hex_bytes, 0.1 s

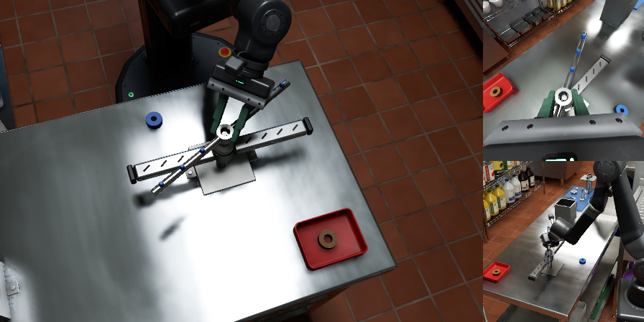R 34 828 447, -26 75 -61, -92 0 39, 31. Camera 985, 7 90 42, 100 -8 0

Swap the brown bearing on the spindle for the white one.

7C9807834800800800FFF
